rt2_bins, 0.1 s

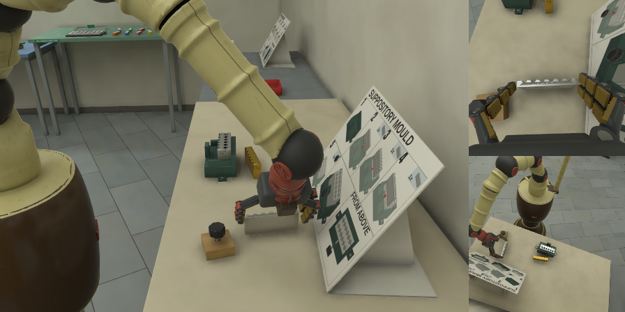R 580 -243 919, 11 56 -82, 98 -19 0, 127. Base. Camera 280 -896 1426, 28 85 -45, 94 -33 -2

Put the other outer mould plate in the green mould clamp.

0 128 128 128 128 128 128 47 128 128 128
